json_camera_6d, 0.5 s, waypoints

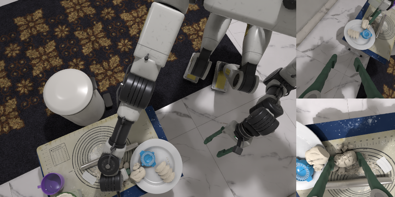R -138 379 982, -1 30 95, -90 41 -14, 75. L 285 210 870, -42 53 74, -69 -71 12, 60. Camera 1330, 1 -30 -95
{"right": {"position": [-0.138, 0.379, 0.982], "rotation": [0.429, 0.864, -0.263, -0.903, 0.407, -0.137], "gripper": 0.075}, "left": {"position": [0.285, 0.210, 0.870], "rotation": [-0.589, 0.459, -0.665, -0.691, -0.713, 0.120], "gripper": 0.060}}

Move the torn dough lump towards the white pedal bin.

{"right": {"position": [-0.139, 0.379, 0.983], "rotation": [0.429, 0.864, -0.263, -0.903, 0.407, -0.137], "gripper": 0.056}, "left": {"position": [0.285, 0.210, 0.871], "rotation": [-0.589, 0.459, -0.665, -0.691, -0.713, 0.120], "gripper": 0.060}}
